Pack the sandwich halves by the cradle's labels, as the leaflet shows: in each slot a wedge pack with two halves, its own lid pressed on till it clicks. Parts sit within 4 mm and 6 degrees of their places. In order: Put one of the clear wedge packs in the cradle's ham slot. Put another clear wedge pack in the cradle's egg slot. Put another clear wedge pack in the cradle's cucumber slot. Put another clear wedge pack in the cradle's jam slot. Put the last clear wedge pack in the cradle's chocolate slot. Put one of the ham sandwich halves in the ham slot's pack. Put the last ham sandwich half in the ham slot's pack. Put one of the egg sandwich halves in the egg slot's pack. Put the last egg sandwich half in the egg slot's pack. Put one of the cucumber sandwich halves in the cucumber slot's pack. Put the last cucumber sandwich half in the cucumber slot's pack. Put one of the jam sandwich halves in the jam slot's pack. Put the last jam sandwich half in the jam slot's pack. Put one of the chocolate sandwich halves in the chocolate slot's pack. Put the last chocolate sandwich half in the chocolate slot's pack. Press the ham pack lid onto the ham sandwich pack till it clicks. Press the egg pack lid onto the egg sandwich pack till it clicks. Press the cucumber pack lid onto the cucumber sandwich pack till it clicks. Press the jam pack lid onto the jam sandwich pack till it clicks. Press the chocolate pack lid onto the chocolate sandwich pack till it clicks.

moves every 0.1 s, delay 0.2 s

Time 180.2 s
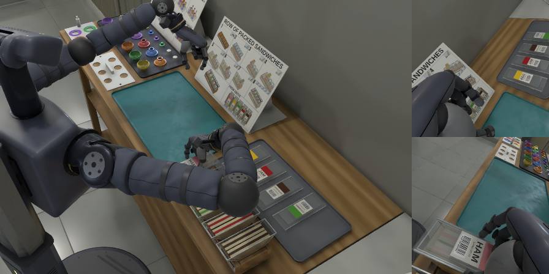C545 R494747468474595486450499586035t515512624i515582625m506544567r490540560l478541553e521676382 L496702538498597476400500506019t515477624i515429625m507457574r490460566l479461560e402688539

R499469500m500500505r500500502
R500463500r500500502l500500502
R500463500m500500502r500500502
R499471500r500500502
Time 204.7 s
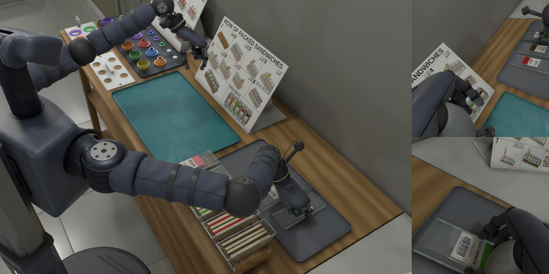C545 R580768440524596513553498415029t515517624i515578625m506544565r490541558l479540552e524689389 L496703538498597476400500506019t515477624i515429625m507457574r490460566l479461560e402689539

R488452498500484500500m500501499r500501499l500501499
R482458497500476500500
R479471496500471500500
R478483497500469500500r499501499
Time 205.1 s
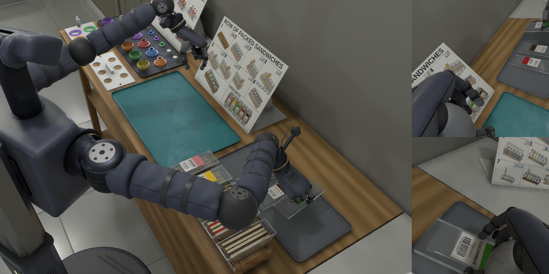C545 R575749440521596518570498429029t515517624i515578625m506545563r490542556l478542551e519687375 L496702538498597476400500506019t515477624i515429625m507457574r490460566l479461560e402689539

R478492497500469500500e474509462
R478495498500469500500e473512464
R478497498500468500500e472513467
R477497498500468501500
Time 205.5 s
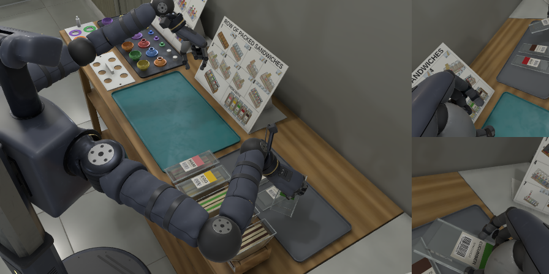C545 R566744439511596525595498468029t515517624i515578625m506545563r490543556l478542551e509690359 L496702538498597476400500506019t515477624i515429625m507457574r490460566l479461560e402689539

R477497497501469501500
R478496498501469500500
R478496498500468500500
R478497498500468500500e481502485
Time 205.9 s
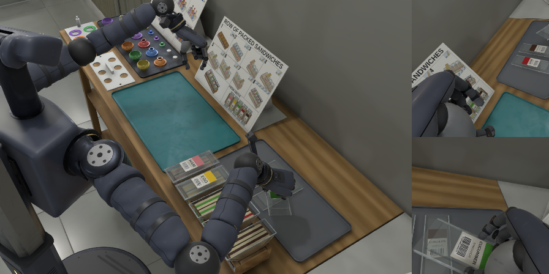C545 R556742438498596528599498514029t515517624i515578625m506545563r490543556l478542550e497693348 L496702538498597476400500506019t515477624i515429625m507457574r490460566l479461560e402689539

R478497498500468501500e486502490
R478496498500468501500e490501493
R478496499501468501500e494501496
R478497499501469500500e497505499
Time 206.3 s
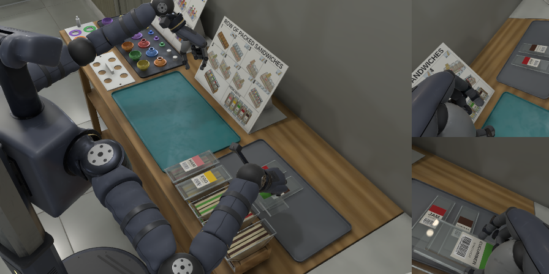C545 R545741438485596523582499558029t515517624i515578625m506545563r490543556l478542550e491694343 L496702538498597476400500506019t515477624i515429625m507457574r490460566l479461560e402689539

R478497499500469500500
R477497499500468501500
R477497499500467501500
R477496500500468500500
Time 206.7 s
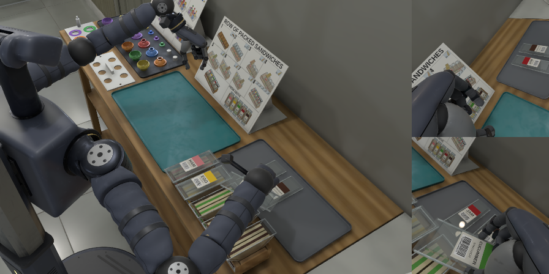C545 R535739437476596514547499588029t515517624i515578625m506545563r490543556l478542550e491695343 L496702538498597476400500506019t515477624i515429625m507457574r490460566l479461560e402689539

R477496500499468500500e512504509
R477497499499468500500e514502511
R477497499500468501500
R477497500500469501500
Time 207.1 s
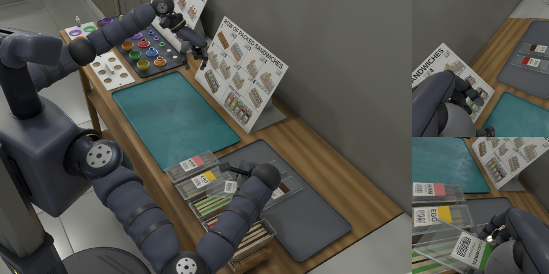C545 R526738436472596501502499600029t515517624i515578625m506545563r490543556l478542550e496696347 L496702538498597476400500506019t515477624i515429625m507457574r490460566l479461560e402689539

R477497500500470500500
R478498499499472500500
R484505499499480500500
R492511500500489501500
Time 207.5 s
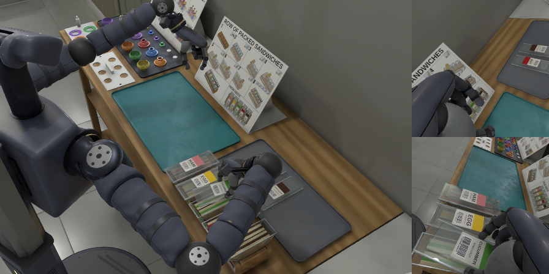C545 R516737435474596489458499591029t515517624i515578625m506545563r490543556l478542550e502693352 L496702538498597476400500506019t515477624i515429625m507457574r490460566l479461560e402689539

R497509500
hold
hold
hold
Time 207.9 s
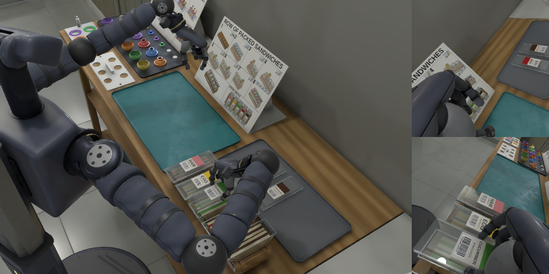C545 R514740435475596487449499586029t515517624i515578625m506545563r490543556l478542550e504692354 L496702538498597476400500506019t515477624i515429625m507457574r490460566l479461560e402689539

R500505500499500500500
R500511500
R500515500
R500515500500500500500
R499514499
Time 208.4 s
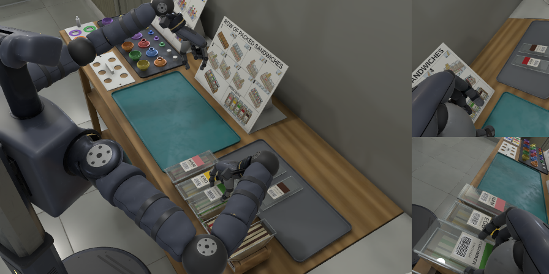C545 R514743435474596486449499586029t515517624i515578625m506545563r490543556l478542550e504692354 L496702538498597476400500506019t515477624i515429625m507457574r490460566l479461560e402689539

R499512500
R499511500e501503502
R499513499
R499515498
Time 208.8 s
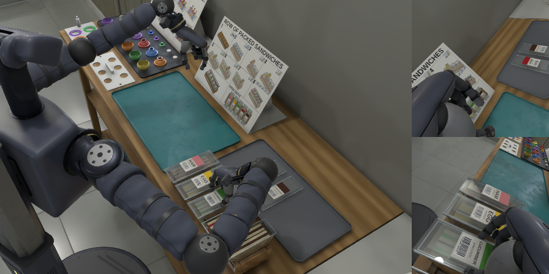C545 R514748435474596486449499586030t516516624i515578625m506545563r490543556l478542550e505692354 L496702538499597476400500506019t515477624i515429625m507457574r490460566l479461560e402689539

R498517497
hold
hold
R500512497
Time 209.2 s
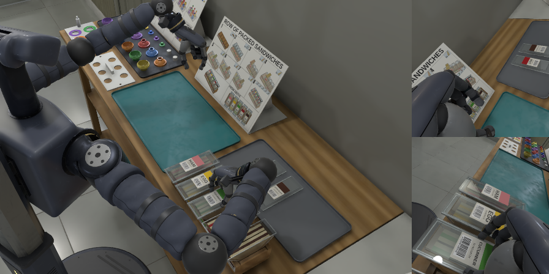C545 R513748436475596487449499586031t516515624i515577625m506545563r490543556l478542550e505692355 L495702538499597476400500506019t515477624i515429625m507457574r490460566l479461560e402689539

R500507497
R500501498
R500495498
R500490499
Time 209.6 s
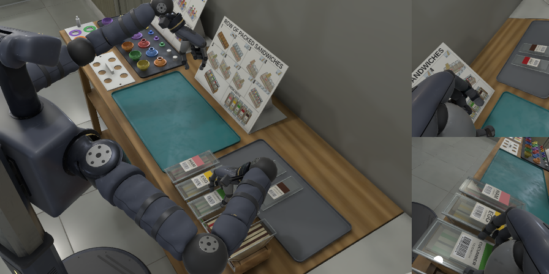C545 R514748435475596486449499586030t516516624i515578625m506545563r490543556l478542550e504692354 L496703538499597476400500506019t515477624i515429625m507457574r490460566l479461560e402689539

R500488500
R499492500
hold
R500499501
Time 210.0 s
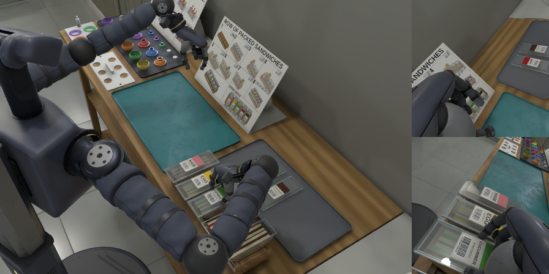C545 R514745435474596486449499586030t515517624i515578625m506545563r490543556l478542550e504692354 L496702538498597476400500506019t515477624i515429625m507457574r490460566l479461560e402689539

hold
hold
R500504500
R500510500t501511499i501489499
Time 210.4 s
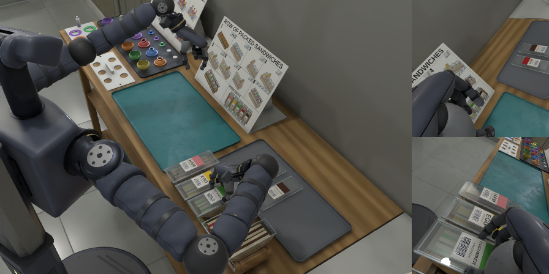C545 R514744435474596486449499586030t515517624i515578625m506545563r490543556l478542550e504692354 L496702538498597476400500506019t515477624i515429625m507457574r490460566l479461560e402689539

R500510500t500504500i500496500
Rt500499500i500501500
R499501500t500497500i500502500
Rt500496500i500504500
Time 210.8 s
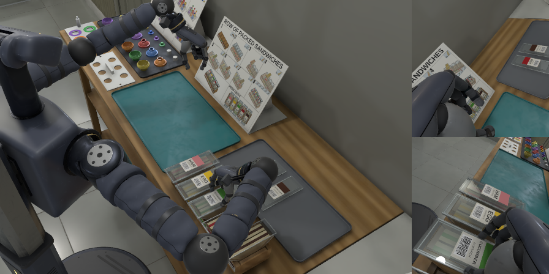C545 R514748435474596486449499586030t515516625i515579626m506545563r490543556l478542550e505692354 L496702538498597476400500506019t515477624i515429625m507457574r490460566l479461560e402689539

hold
hold
R501493500
R503485502t500502500i501496500m500499511r501498510l501497509
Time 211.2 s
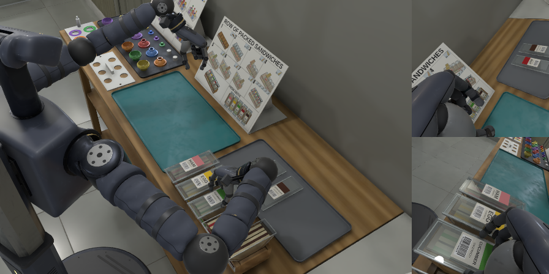C545 R514748435474596486449499586035t515513625i514582626m506545563r490543556l478542550e504692354 L496702538498597476400500506019t515477624i515429625m507457574r490460566l479461560e402689539

R510480511501500498500t500505500i501497500
R519481522502499496500t500510499i501493499m500500507r500499506l501499505
R527491530503499495500t500502500i500498500m500500503r500500503l500500502
R533503535504499494500t500498500
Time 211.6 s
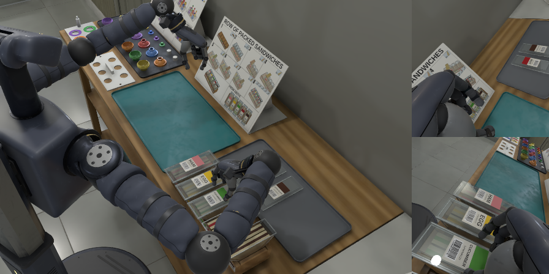C545 R518740440477597487449499586028t515518624i515578625m506544573r490541565l479539559e508691358 L496702538499597476400500506019t515477624i515429625m507457574r490460566l479461560e402689539

R534509536504500494500
R534509536505500493500i500501500
R534509536505500493500
R534509536505499493500t500499500
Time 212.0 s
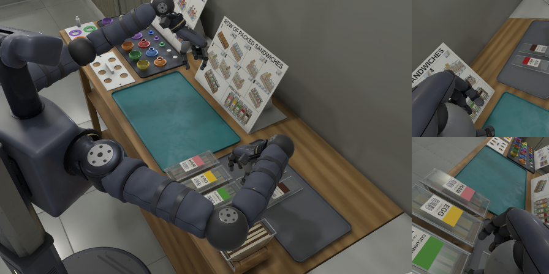C545 R533743455486599493448499586029t515516624i515578626m506543574r490540566l479539559e517686372 L496702538498597476400500506019t515477624i515429625m507457574r490460566l479461560e402689539

R534511537504499493500e515492539 Le500500501
R532514535504500493500e513493539
R527522529504500494500
R519531520503500495500
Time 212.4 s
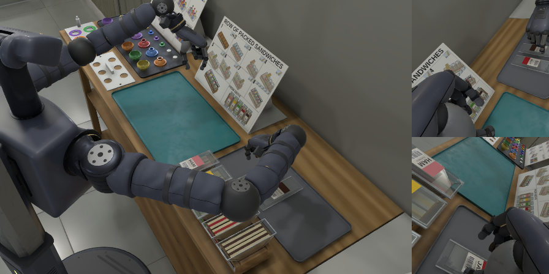C545 R548748471495600499447498585030t515515624i515578626m506543574r490540566l479539559e524683388 L496702538498597476400500506019t515477624i515429625m507457574r490460566l479461560e402689539

R511529510
R504520503
R500510500
R499503500
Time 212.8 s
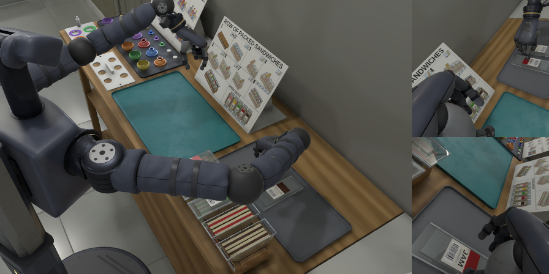C545 R554759477499600501447498585030t515515624i515578626m506543574r490540566l479539559e526686397 L496702538498597476400500506019t515477624i515429625m507457574r490460566l479461560e402689539

hold
R500500500
R500501500
R500507500
R500514500501499500500
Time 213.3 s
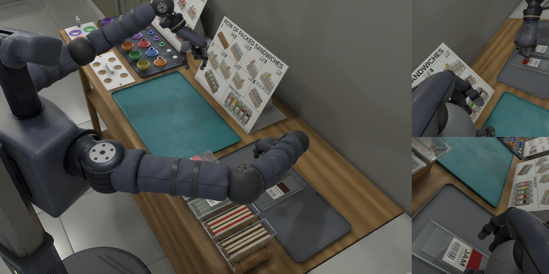C545 R553760477499600501447498585030t515515624i515578626m506543574r490540566l479539559e526687397 L496702538498597476400500506019t515477624i515429625m507457574r490460566l479461560e402689539

R500519500
R500521500
R500518501
R499513501
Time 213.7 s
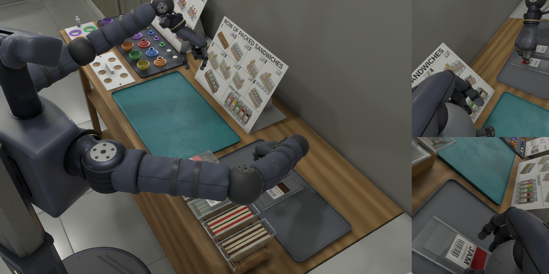C545 R554766477499600502447498584030t515515624i515578626m506543574r490540566l479539559e527690399 L496702538498597476400500506019t515477624i515429625m507457574r490460566l479461560e402689539

R500507500
hold
hold
Ri500496500
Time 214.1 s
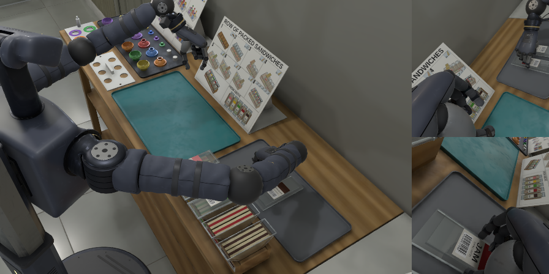C545 R554770477499600502447498585031t515515624i515579626m506543574r490540566l479539559e527691401 L496702538499597476400500506019t515477624i515429625m507457574r490460566l479461560e402689539

Ri500495500
Rt500502500i500498500
Rt500508499i500494499m500500499r500500499l500501499
Rt501513498i501490498m500500497r500500497l501500497
Rt501515498i501487498l501500497
Ri501486498m500500497r500500497l501501497
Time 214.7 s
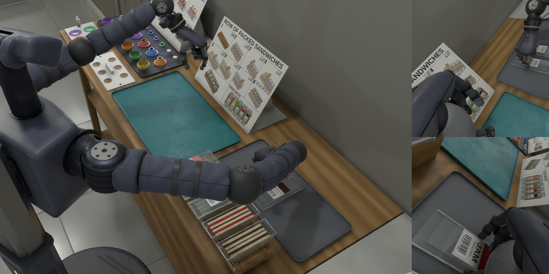C545 R554770477499600502447498584029t515516624i515578625m506543573r490540565l479539558e527691401 L496702538499597476400500506019t515477624i515429625m507457574r490460566l479461560e402689539

Rm500500497r500500497l501500498
Rm500500497l500500498
Rm500500497r500500497l500500498
hold
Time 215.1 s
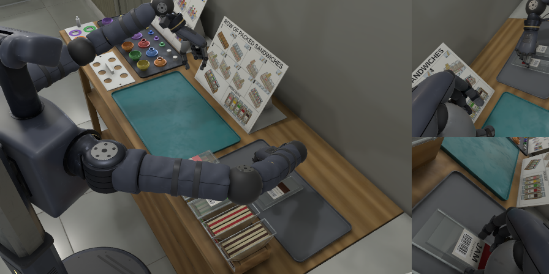C545 R554770477499600502446498584029t515517624i515578625m506543569r491540561l479539555e527691401 L496702538499597476400500506019t515477624i515429625m507457574r490460566l479461560e402689539

R500500499m500500497r499500497l500501498
R500493499e500494498
R499483499m500500497r500501498l500501498e500490495
R498466498e499486487
R496453494e497486481
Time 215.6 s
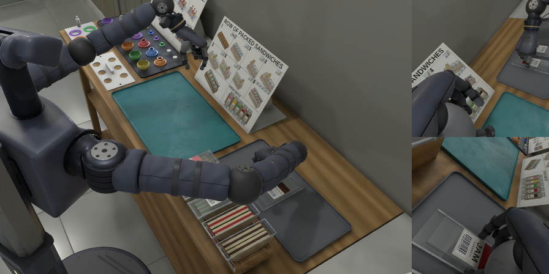C545 R554769477499600502446498584029t515517624i515578625m506543565r490540558l479540552e527689399 L496702538498597476400500506019t515477624i515429625m507457574r490460566l479461560e402688539

R493448487m500501499r499501499l500501499e494486473
R489451479e492489468
R485458470
R481466462500501500500m500501499r500502499
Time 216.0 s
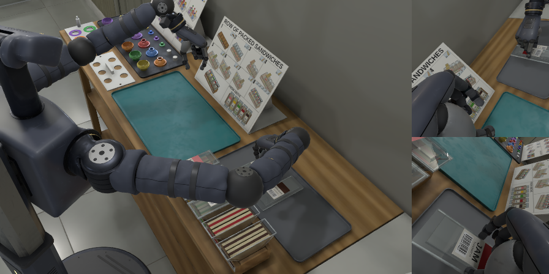C545 R551749473499600502447498585029t515517624i515578625m506544563r490542557l478541551e524683388 L496702538498597476400500506019t515477624i515429625m507457574r490460566l479461560e402689539

R478477456
R476487452
R475495450
R474499450
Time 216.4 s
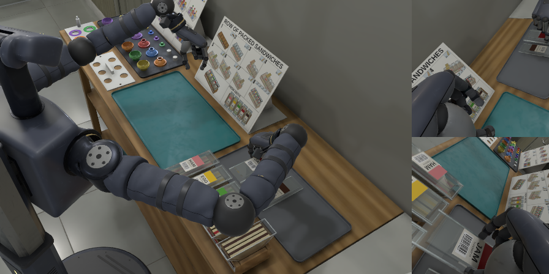C545 R543736456500600503448498585030t515517624i515578625m506545562r490543556l478542551e515687368 L496702538498597476400500506019t515477624i515429625m507457574r490460566l479461560e402689539

R474501450499501501500e464522460
R475502449e460522462
R475503451e459521467
R477504454500500500500
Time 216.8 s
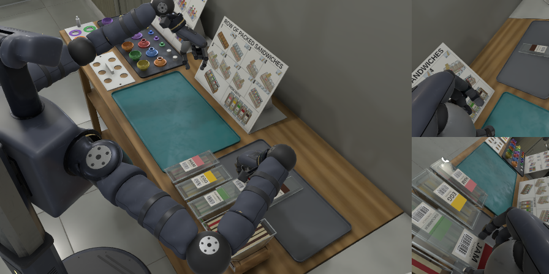C545 R532736435500600502449498586030t515517624i515578625m506545562r490543556l478542550e499697350 L496702538498597476400500506019t515477624i515429625m507457574r490460566l479461560e402689539

R484509469
R492513484
R498510495
R500504499499500501500
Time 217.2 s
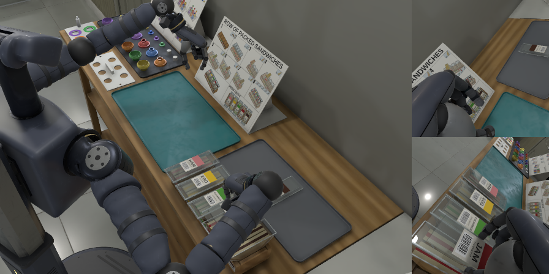C545 R524739419501600503449498586030t515517624i515578625m506545562r490543556l478542550e486702341 L495702538498597476400500506019t515477624i515429625m507457574r490460566l479461560e402688539

hold
hold
hold
hold
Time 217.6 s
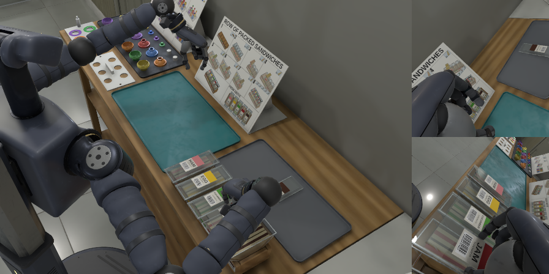C545 R524740418500600502449498586030t515517624i515578625m506545562r490543556l478542550e486701341 L496702538498597476400500506019t515477624i515429625m507457574r490460566l479461560e402688539

R500505501
R500510501500499500500
R500514501
R500515501
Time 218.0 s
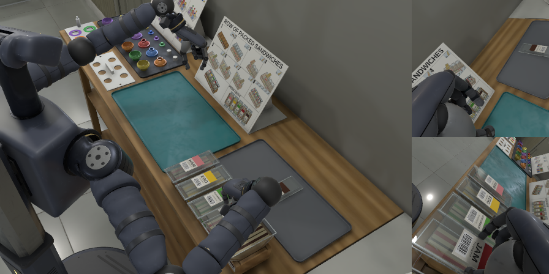C545 R524742418500600502449498586030t515517624i515578625m506545562r490543556l478542550e486701341 L496702538498597476400500506019t515477624i515429625m507457574r490460566l479461560e402688539

R499514500
R499512500
R500511500
R500513500
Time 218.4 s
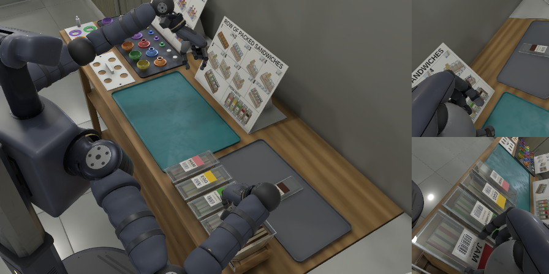C545 R524748418500600502448498585030t515516624i515578625m506545562r490543556l478542550e486701341 L496702538498597476400500506019t515477624i515429625m507457574r490460566l479461560e402688539

R500516500
R501517499e500504501
Re500505501
R502517499499500502500
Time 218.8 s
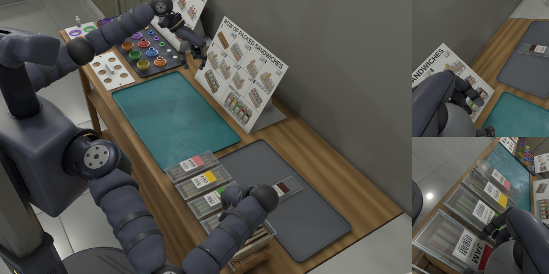C545 R523748419501600503448498586031t515515624i514576625m506545562r490543556l478542550e486701341 L495702538499597476400500506019t515477624i515429625m507457574r490460566l479461560e402689539

R502513499
R502508498
R502501498
R501495499
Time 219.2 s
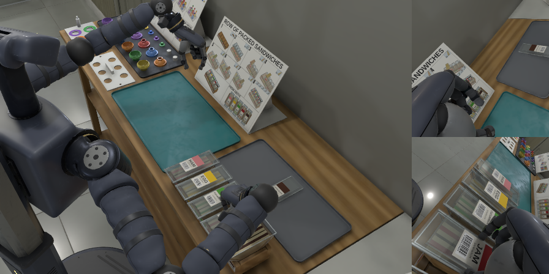C545 R523748419501600502448499585031t515515624i515577625m506545562r490543556l478542550e486702341 L495702538499597476400500506019t515477624i515429625m507457574r490460566l479461560e402689539

R500490500
R499487500
hold
hold
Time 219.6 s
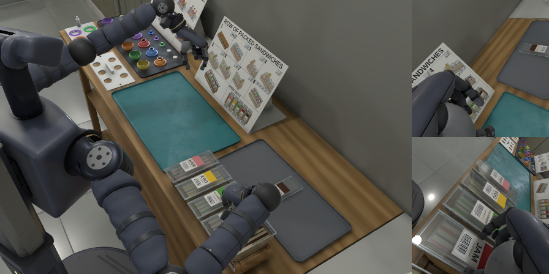C545 R524746418500600502448498585030t516516624i515578625m506545562r490543556l478542550e486701341 L496702538498597476400500506019t515477624i515429625m507457574r490460566l479461560e402689539

R500499500
hold
R500500500
R499505500
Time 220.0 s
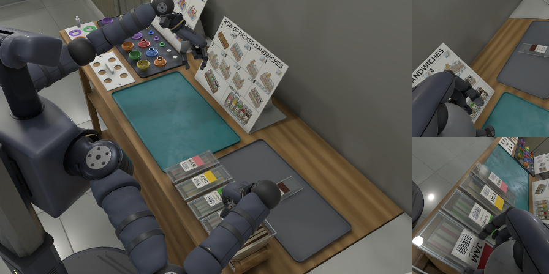C545 R524744418500600502448498585030t516516624i515578625m506545562r490543556l478542550e486701341 L496702538498597476400500506019t515477624i515429625m507457574r490460566l479461560e402689539

R499510500
R500509500t500509499i501491499m500499503r500499502l500499501
R500505501t500501500i501498500m500498507r500498505l501499503
Rt499496500i500503500m500499507r500496507l501498507
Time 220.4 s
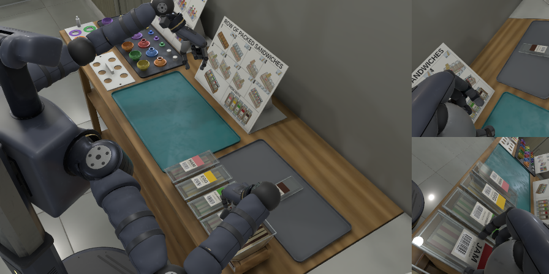C545 R524747418500600502448498585030t516516624i515578625m506545563r490543556l478542550e486701341 L496702538498597476400500506019t515477624i515429625m507457574r490460566l479461560e402689539

Rt499495500i500504500m500499508r500498507l500499505
Rt499495500i500505500m500500506
Ri500502500r500500502l500500502
R500499500t500499500r500500502
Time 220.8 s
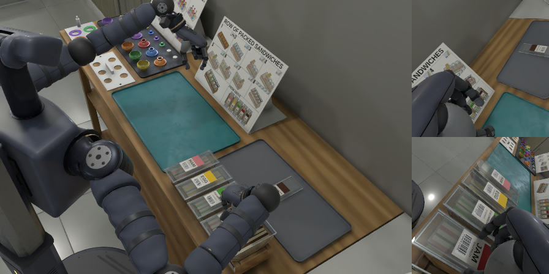C545 R523748419500600502448498585034t515513624i515581626m506543572r490540564l478540557e486701341 L496702538498597476400500506019t515477624i515429625m507457574r490460566l479461560e402689539

R501493500
R502486502t500504500i500496500l501499502e503501502
R510481510501500498500t500505500m500500499l501499501e511500507
R520480520503500496500t500503500m500501500e520497513
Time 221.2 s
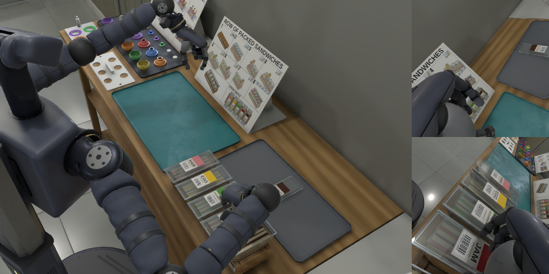C545 R524746419500600502448498586037t515511624i515582626m506543574r490540566l478540558e487701342 L496702538498597476400500506019t515477624i515429625m507457574r490460566l479461560e402689539

R528491528503499496500t500504500i500496500m500500499e527493518
R533503533503499495500t501508499i501491499m500500498r500501498l500501498
R535509535504500494500t501500500i500501500m500499500r500501500l500500501
R535510534504500493500t500497500i500503500m500500501l500500501
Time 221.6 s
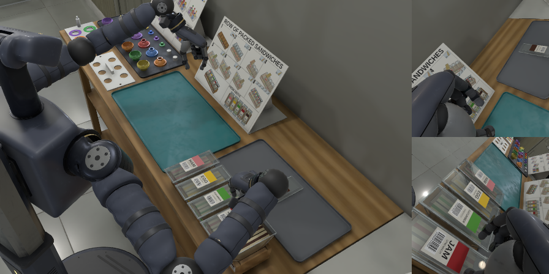C545 R533740428505600505447498585029t515516624i515577626m506544574r490540566l479539559e498698349 L496702538499597476400500506019t515477624i515429625m507457574r490460566l479461560e402688539

R534510534504500493500r500500501
R534510534504500493500
R534511534504500493500
R533514533504500494500
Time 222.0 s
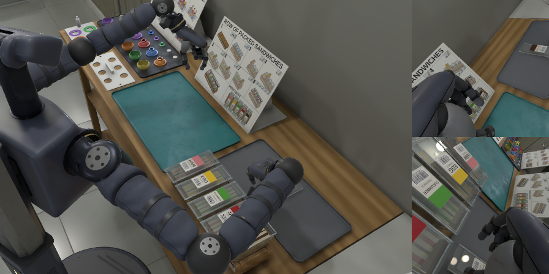C545 R549744443513599511447498585030t515515624i515578625m506544574r490541566l479539560e510691360 L496702538498597476400500506019t515477624i515429625m507457574r490460566l479461560e402689539

R527524527504500495500
R520531519503500496500
R511529509502500497500
R504520503
